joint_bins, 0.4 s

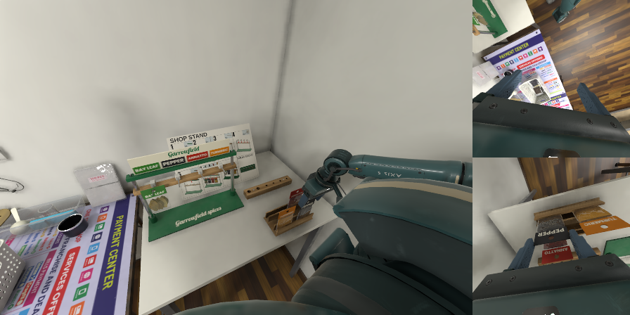R joints 88 112 -110 120 -104 62 -159, 265 -503 126, 16 -3 -99, 19 98 0, 70. L joints 163 53 -125 95 -48 115 -99, 336 318 553, 0 0 -100, -68 73 1, 110. Torso joints 441. Base. Head -35 35. Camera 101 -50 605, 67 -46 -58, -57 -82 0

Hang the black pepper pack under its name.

137 133 136 132 133 144 124 154 128 129 128 129 128 128 128 255 129 128 128 128 128 128
